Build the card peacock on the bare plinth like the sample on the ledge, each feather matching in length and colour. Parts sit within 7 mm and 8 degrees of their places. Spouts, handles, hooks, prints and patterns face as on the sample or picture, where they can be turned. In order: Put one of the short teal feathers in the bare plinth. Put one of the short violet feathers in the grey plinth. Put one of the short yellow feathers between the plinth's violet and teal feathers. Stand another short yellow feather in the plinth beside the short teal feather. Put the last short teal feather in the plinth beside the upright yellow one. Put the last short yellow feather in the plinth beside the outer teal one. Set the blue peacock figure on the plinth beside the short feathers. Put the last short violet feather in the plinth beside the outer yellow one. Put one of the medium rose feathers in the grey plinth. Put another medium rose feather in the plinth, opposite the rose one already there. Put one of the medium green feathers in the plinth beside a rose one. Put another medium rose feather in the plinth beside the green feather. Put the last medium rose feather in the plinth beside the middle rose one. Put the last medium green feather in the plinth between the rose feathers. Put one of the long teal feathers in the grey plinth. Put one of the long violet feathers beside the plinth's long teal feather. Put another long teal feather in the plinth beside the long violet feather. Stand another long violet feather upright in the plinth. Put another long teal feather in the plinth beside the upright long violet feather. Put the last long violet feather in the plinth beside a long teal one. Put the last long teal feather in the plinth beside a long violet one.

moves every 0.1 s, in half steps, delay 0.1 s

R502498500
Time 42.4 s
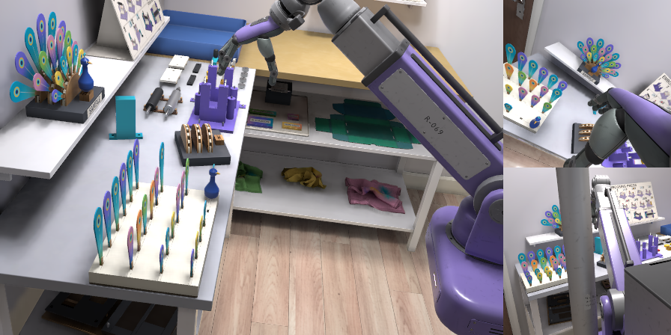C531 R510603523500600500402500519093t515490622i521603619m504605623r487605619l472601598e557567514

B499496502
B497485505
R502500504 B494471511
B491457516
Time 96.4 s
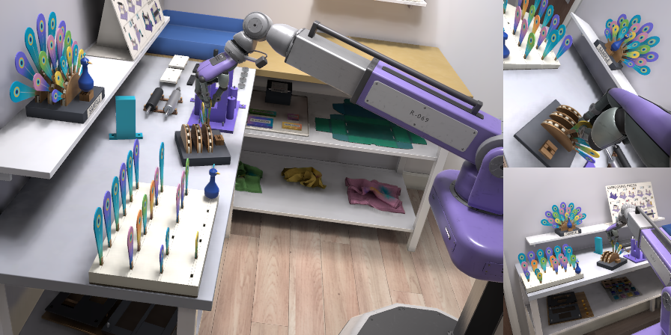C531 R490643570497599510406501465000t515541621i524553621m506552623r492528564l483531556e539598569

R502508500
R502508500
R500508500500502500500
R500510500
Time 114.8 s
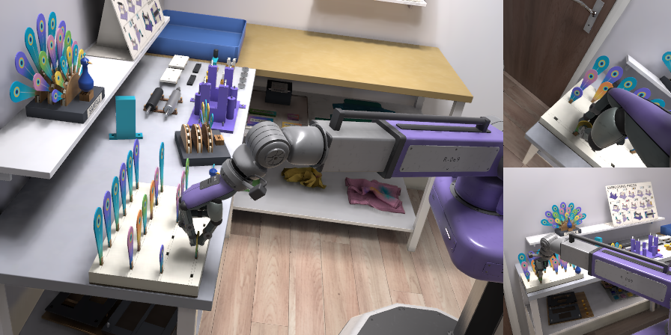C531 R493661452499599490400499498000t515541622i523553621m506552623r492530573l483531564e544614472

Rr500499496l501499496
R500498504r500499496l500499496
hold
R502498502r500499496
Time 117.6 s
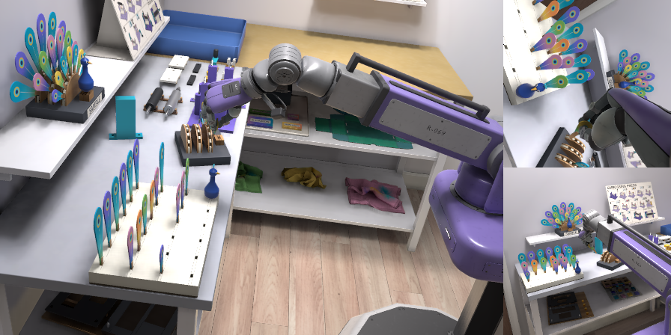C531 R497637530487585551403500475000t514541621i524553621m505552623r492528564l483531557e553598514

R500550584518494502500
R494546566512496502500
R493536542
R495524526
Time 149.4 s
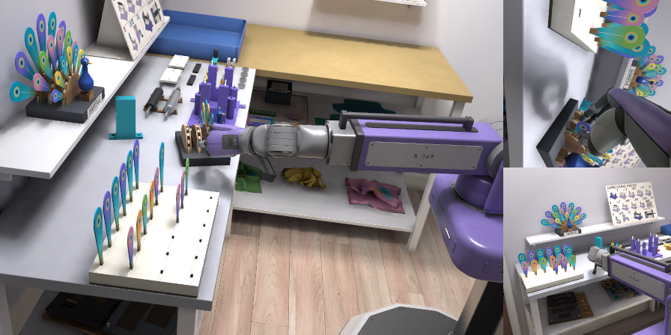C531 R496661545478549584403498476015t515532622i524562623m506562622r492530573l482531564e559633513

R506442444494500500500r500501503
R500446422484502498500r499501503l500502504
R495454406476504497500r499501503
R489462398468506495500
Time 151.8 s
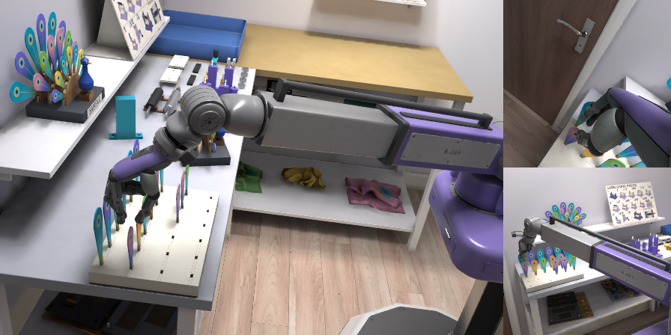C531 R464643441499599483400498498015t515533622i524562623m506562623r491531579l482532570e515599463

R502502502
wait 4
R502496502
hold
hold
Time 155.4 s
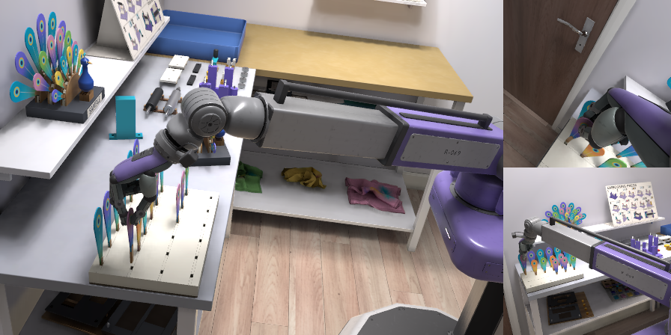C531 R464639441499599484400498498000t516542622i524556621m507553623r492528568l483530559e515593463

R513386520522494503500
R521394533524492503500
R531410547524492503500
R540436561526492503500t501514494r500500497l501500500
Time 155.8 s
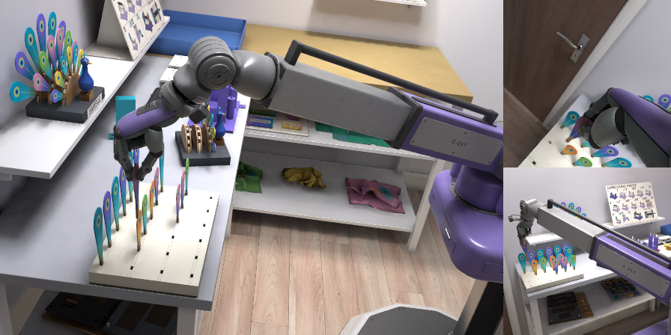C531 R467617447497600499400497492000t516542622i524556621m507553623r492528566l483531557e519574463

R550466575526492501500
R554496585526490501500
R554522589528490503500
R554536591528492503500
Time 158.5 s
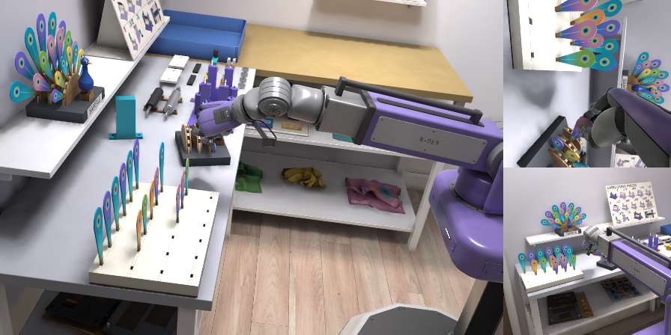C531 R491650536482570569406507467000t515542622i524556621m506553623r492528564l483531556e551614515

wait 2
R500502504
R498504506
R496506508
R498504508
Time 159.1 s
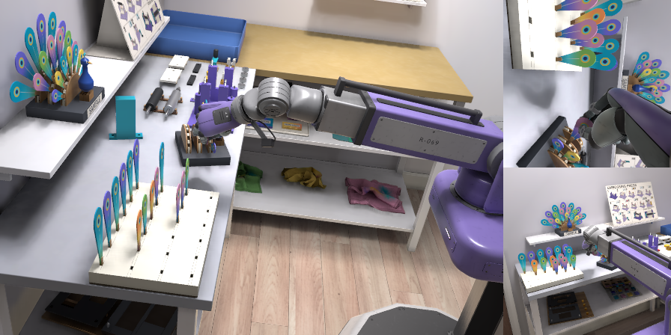C531 R491651537482570569406507467000t515542622i524556621m506553623r492528564l483531556e550614515

R500504510500498498500
R500504510
R500504512
R500504510
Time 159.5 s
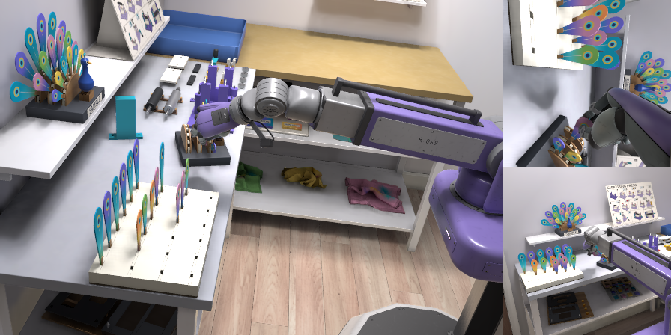C531 R490652538482570569406508466000t515542622i524556621m506553623r492528564l483531556e550615517

R500504510
R500504510500498500500
R500504510
R500504510500498498500
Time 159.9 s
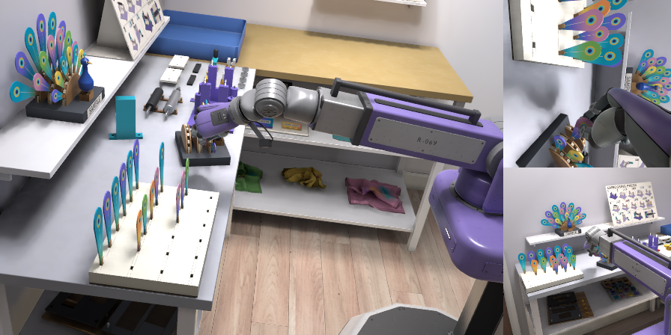C531 R490653540481570569406508466000t515542622i524556621m506553623r492528564l483531556e549616519

R500504510
R500504510
R500504508500498500500
hold
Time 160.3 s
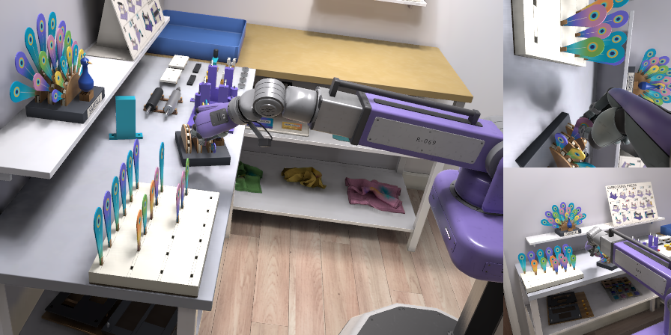C531 R490654542481570569407509465000t515542622i524556621m506553623r492528564l483531556e549617520

R502500504
R502498502
hold
hold
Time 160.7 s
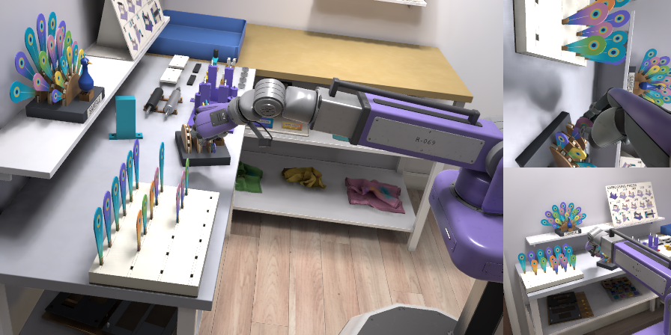C531 R490654542481570568407509465000t515542622i524556621m506553623r492528564l483531556e549617521

hold
Rt499514494
hold
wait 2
R502500500t500508496i499497499m500495497r500500499
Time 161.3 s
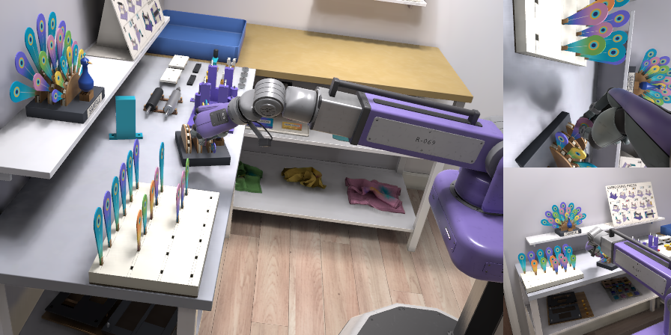C531 R489654542481570568407509465000t515542622i524556621m506553623r492528564l483531556e549617521

Rt500501500i500499500m500499500r500500499l500500501
R502500500t500499500i500501500m500501500r499500500l499500500
R502500500r499500500l501500500
R502502500t500500499i500501500m500501499r500500499l501500500
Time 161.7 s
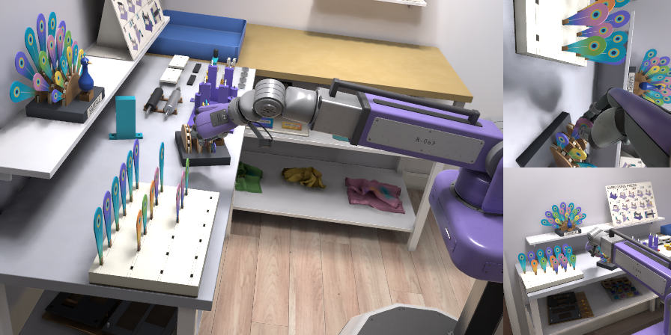C531 R490655542481570568407509465001t515540622i524557622m506554623r492528565l483531556e549617520

Rt500499500i500502501m500501500r501500500l501500500
R500502500t500496500i500504501m500504500
R502498498t500492500i500507501m500508500r499501505l500501504
R504482492t500494500i500505501r499501506l500500505
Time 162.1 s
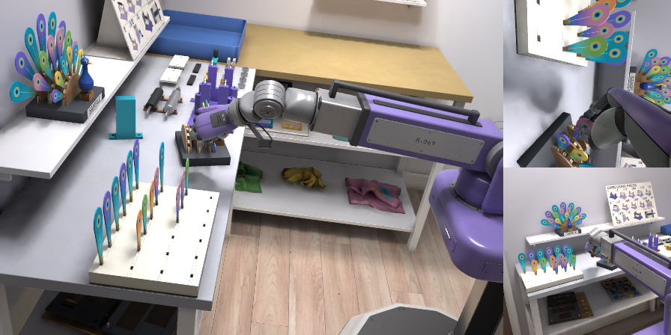C531 R490655542481570568407509465005t515538622i524559622m506557623r493528565l483531556e549617520

R506464486i500502500l499501510
R505450474500502500500r500502507l499500505
R505442458498504500500r500502506l500500506
R500448432494508500500l500500505
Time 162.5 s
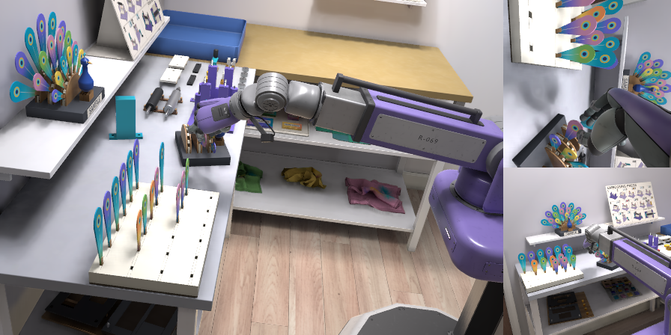C531 R490647536482571568407509466015t515533622i523563623m506563623r492530574l482531565e549610515

R497458408490514500500r499501503l500501506
R491470394486520500500l500501502
R489478392484520500500l500501502
R489482392484520500500
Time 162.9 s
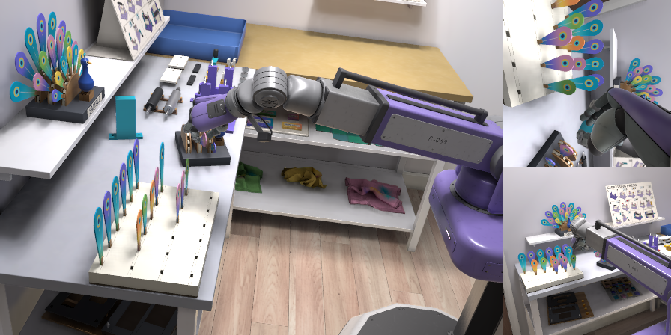C531 R489640516490577564403507476015t515533622i523563622m506563623r491531578l482532569e544603498

R489484390486520500500
R489484390486520500500
R489486392484520500500
R489488396484520500500
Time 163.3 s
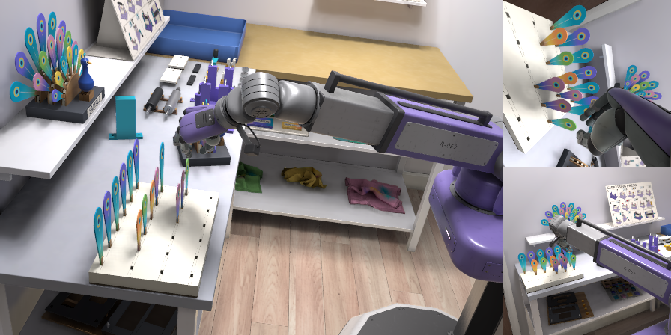C531 R487638496497582558401505488015t515533622i523563623m506563623r491532578l482532570e539600483

R489490400486518500500
R492494418490512500500
R496498438494506500500
R499500458
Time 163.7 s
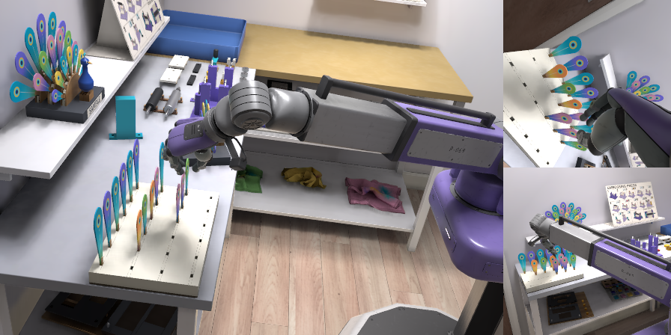C531 R485637476504586551400505499015t515533622i523563623m506563623r491532578l482532570e534596466

R499500476498502500500
R500500490
hold
hold
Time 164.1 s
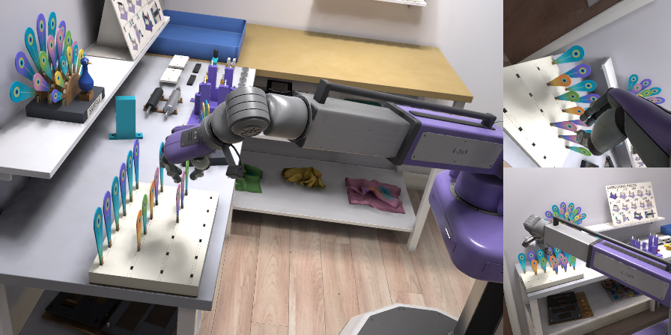C531 R484637471504587550400505500015t515533622i523563623m506563623r491532578l482532570e532596460

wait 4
R502498504
hold
hold
hold
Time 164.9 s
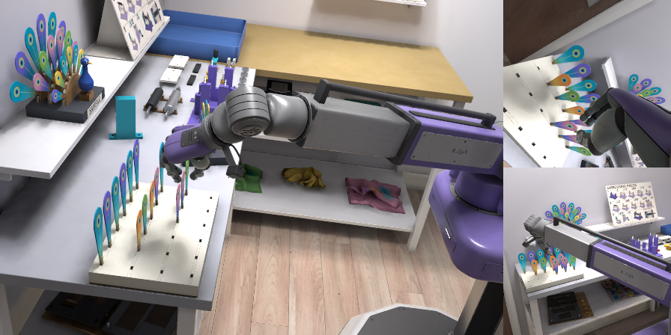C531 R484637471504587550400505500015t515533622i523563623m506563623r491532578l482532570e532596461

B503497500
B511488500
B522476500
B530466499
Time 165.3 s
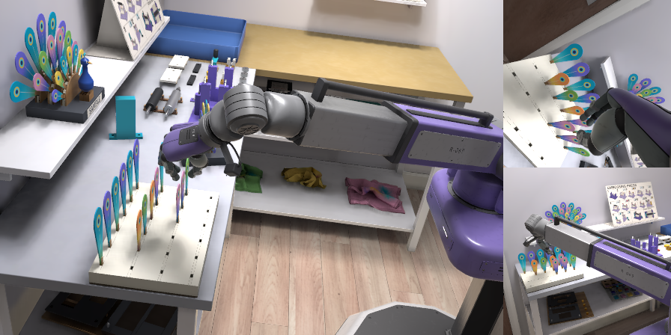C531 R481637476504587550400505500015t515533622i523563623m506563623r491532578l482532570e528596466

B534462499
R500498500 B533463500
B526471500
B515483500
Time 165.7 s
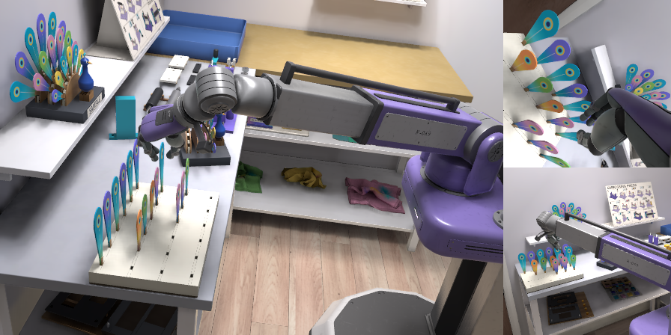C531 R468637492504587549400505500015t515533622i523563623m506563623r491532578l482532570e516596481

hold
hold
hold
hold
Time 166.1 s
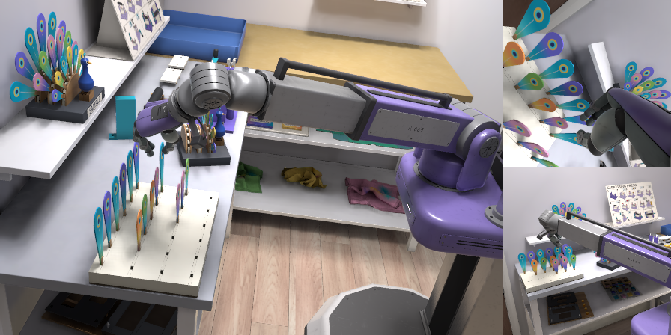C531 R468637493504587550400505500015t515533622i523563623m506563623r491532578l482532570e515596482

hold
hold
hold
R502516502
R502538500t500502500i500501500m500499500
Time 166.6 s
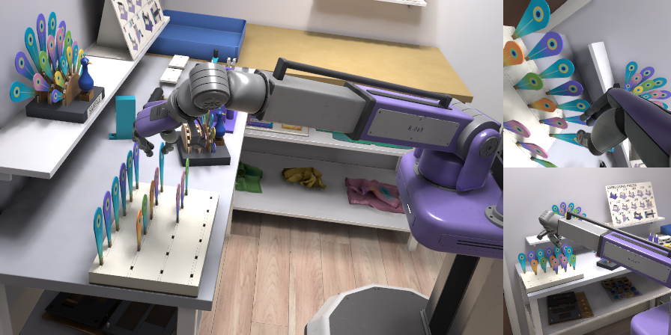C531 R467638494504587550400505500015t515533622i523563623m506563623r491532578l482532570e515597483

R502560500t500505500i500498500m500496500
R502568500502498500500t500505500
R502556502t500505500i500497500m500496500
R502538500t500504500i500497499m500496500
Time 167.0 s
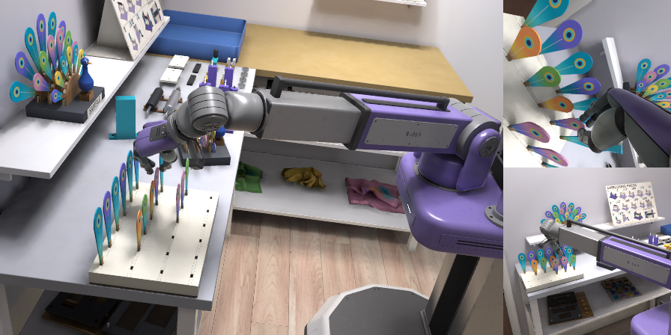C531 R467651493504586551400505499007t515538622i524561623m506559623r491532578l482532570e516608482

R502516502t500504500i500496499m500496500
Rt500504500i500498499m500496500
Rt500504500i500501500m500496500
Rt500500499m500498500
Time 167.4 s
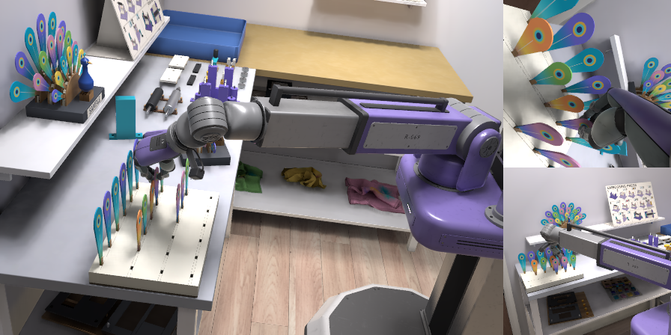C531 R467653493504586551400505499000t515541623i524558622m506555623r491532578l482532570e516610482

Ri500502501m500501500
hold
hold
Rt500499501i500498500
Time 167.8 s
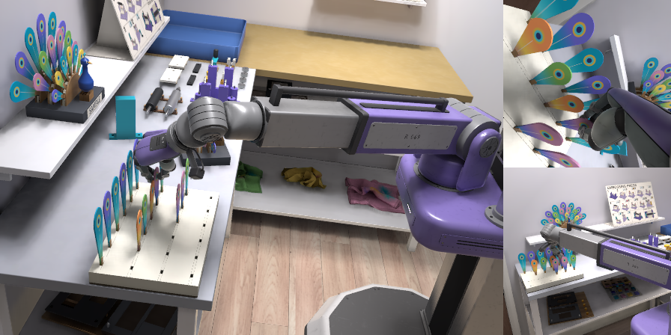C531 R467653493504586550400505499003t515540621i524560622m506556623r491532578l482532570e516610482

Ri500496499
Rt500499500i500496499
Ri500496499
hold
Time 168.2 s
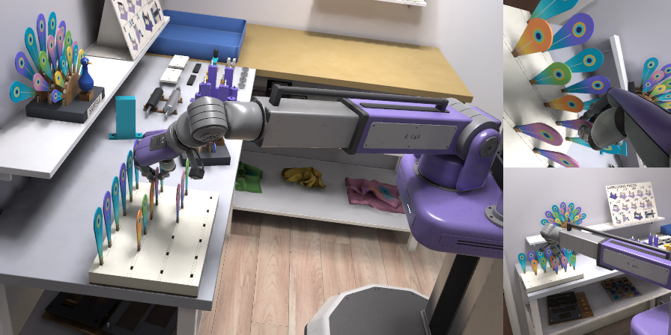C531 R467653493504586550400505499002t515539622i524556622m506556623r491532578l482532570e516610482

Ri500498500
Ri500497499
Rt500502499i499500500m500498499
Rt501508497i499498499m500495498r500499498l501500499
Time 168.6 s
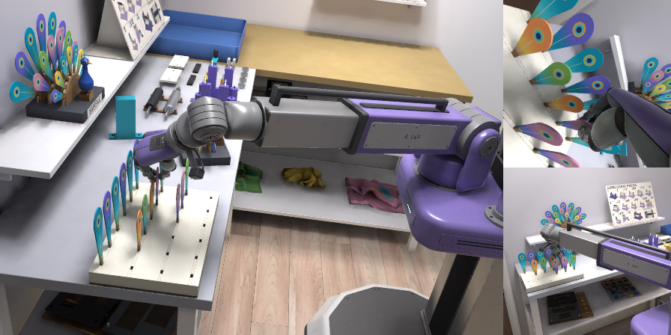C531 R467653493504586550400505499002t515539622i524554621m506556623r491532578l482532570e516610482

Rt502514495i499495499m499493497r500499496l502499496
Rt502514495i499493498m499493497
Rt501512495r500499496l502499496
Rt501512495i498492498m500493497r500499496l501500496
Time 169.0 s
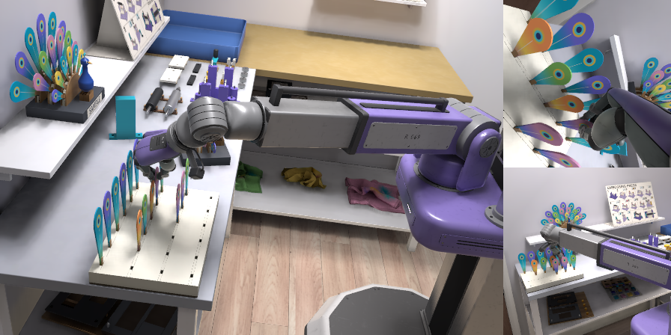C531 R467653493504586550400505499000t515541621i524554621m506554622r491531575l483531565e516610482

Rr500499496l501499496
Ri499494498r500499496l501500496
Rr500499496l501500497
hold
Rr500499496l500500498
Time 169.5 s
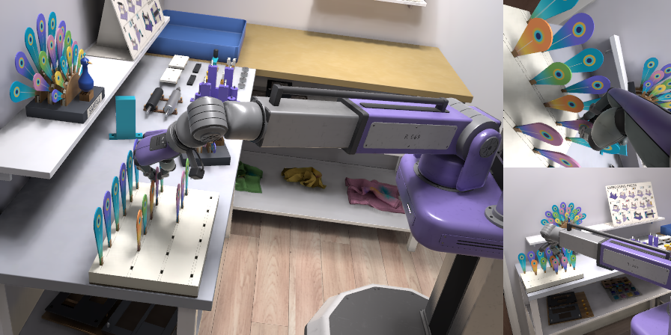C531 R467653493504586550400505499000t515541621i524553621m507553622r491529571l484530560e516610482

R502496500
R502486500498500500500r500500496l500501498
R502468500r500500496
R502448502
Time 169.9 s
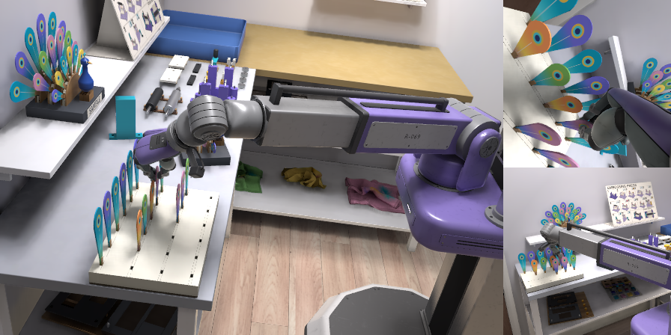C531 R467651493504587550400505499000t515541621i524553621m507553622r492529566l483531557e516608483

R502432504
R502414508496498500500r500500497
R502394514490498500500
R499384524484496500500
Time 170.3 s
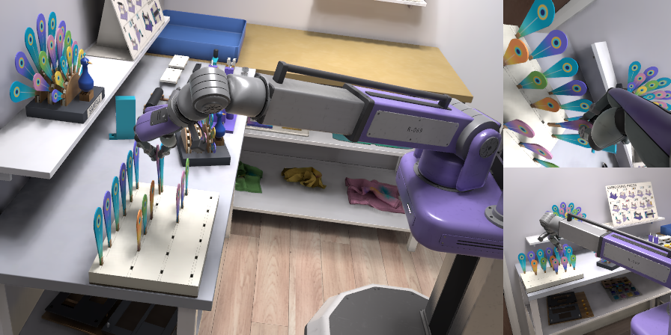C531 R467637494504587548400505498000t515541621i524553621m507553622r492529565l483531556e516598483

R497382538478496499500
R494398556476494499500
R492418574476494497500
R489452592476494497500
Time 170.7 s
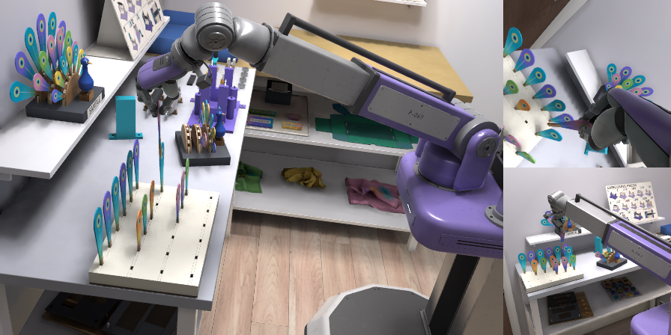C531 R466616502503594535400505494000t515541621i524553621m507553622r492529564l483531556e515577495

R485482608476494497500
R487510616474494499500
R487528620474494499500
R491538620474494499500
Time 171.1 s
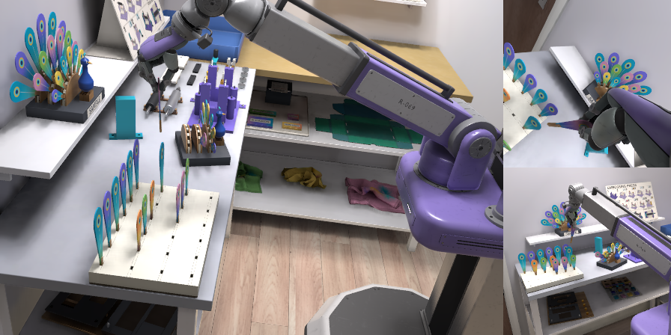C531 R463615525503599516401505488000t515541621i524553621m507554622r492529564l483531556e512573528

R493542618474494497500
R499542620472494497500
R503542618472496499500
R507544620474496499500
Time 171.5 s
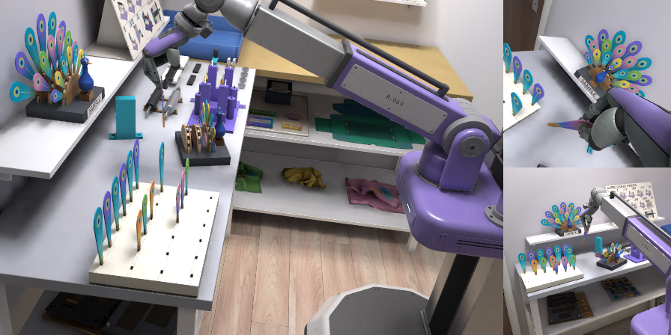C531 R462624549505600496402504483000t515541621i524553621m507553622r492529564l483531556e510581557

R511542616474494499500
R515542614474494497500
R521542617474494497500
R525542615474494497500
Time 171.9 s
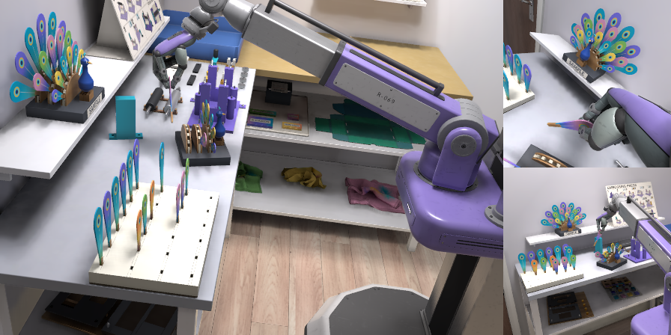C531 R465633571506597478402502478000t515541621i524553621m507553622r492529564l483531556e511591585

R527542615474494497500
R529544613476494497500
R529546607480494499500
R528546589486496500500
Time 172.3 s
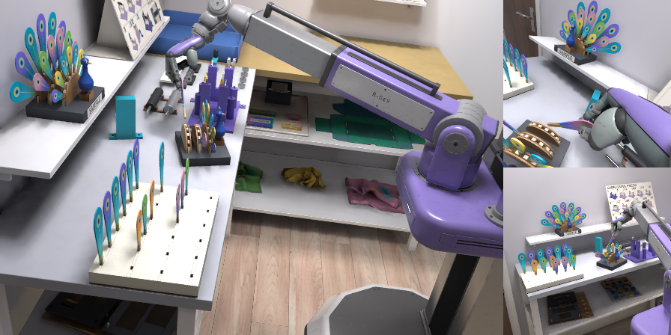C531 R470641591509593464403499475000t515541621i524553621m507553622r492529564l483531556e513599605

R526544563
R521536531
R514522504
R506510490
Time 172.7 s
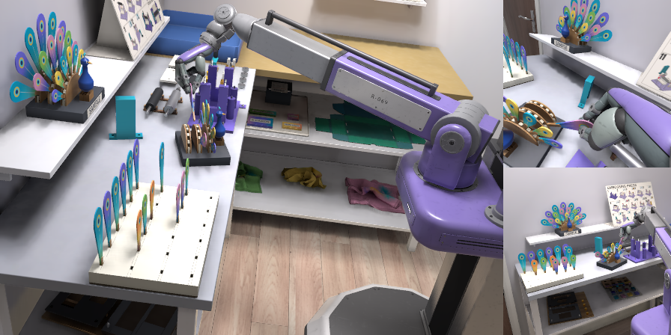C531 R474649602509591459404498473000t515541621i524553621m507553622r492528564l483531556e517608620

R502502492500500500500
R502500498
R502498500
hold
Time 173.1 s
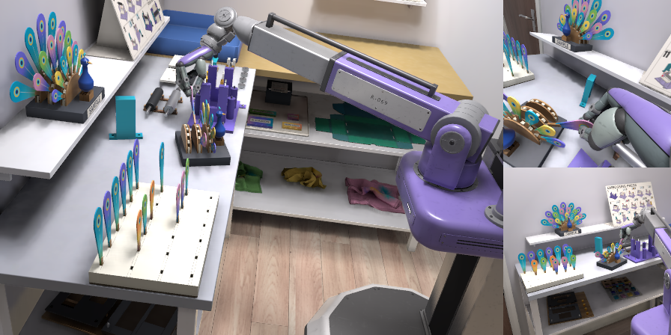C531 R475650601509591459404498473000t515541621i524553621m507553622r492529564l483531556e518610619

Rt502513495i498495498m499492496
hold
R502498498
R502498496
hold
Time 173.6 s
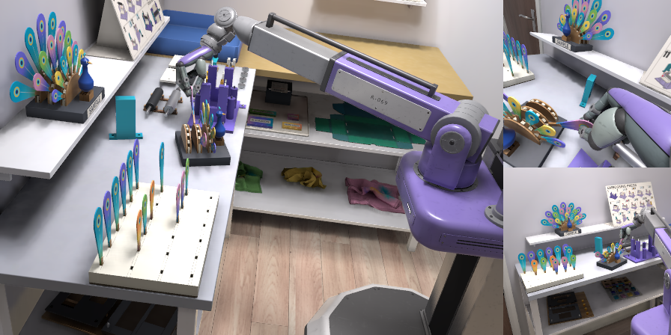C531 R475650600509591459404498473000t515541622i523553621m507553622r492529564l483531556e518610619

hold
hold
R502500498
R502502494
R502504492
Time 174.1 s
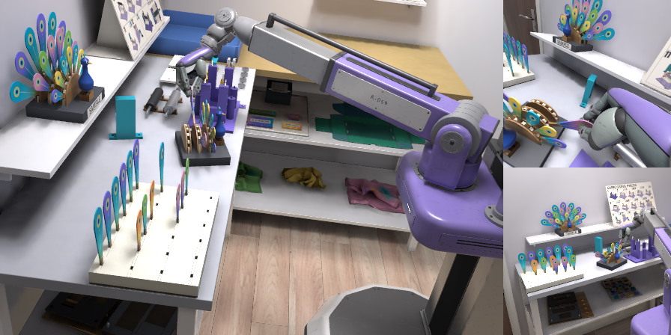C531 R475650600509591459404498473000t515541622i523553621m507553622r492529564l483531556e518610618

R502504492
R504504492
R504504490
R504504490
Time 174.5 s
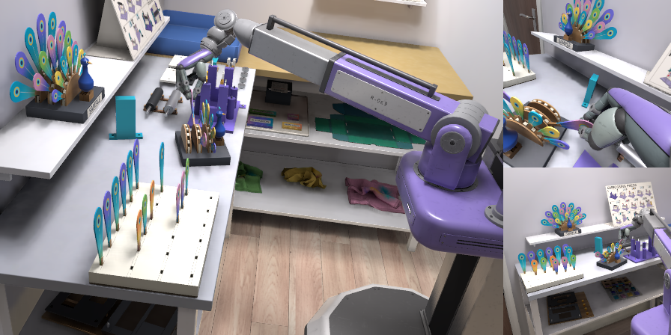C531 R475652598509591459404498473000t515541622i523553621m507553622r492529564l483531556e518611616

R502506492
R504506492500500498500
R504504492
R504504490
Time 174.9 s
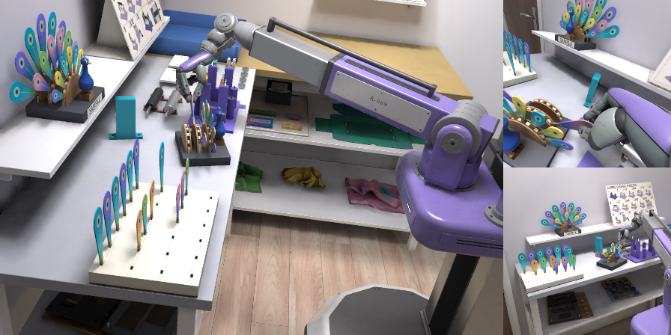C531 R476653596510591459404499473000t515541622i523553621m507553622r492529564l483531556e518612615

R502504490
R504504492
R504504492
R504504492
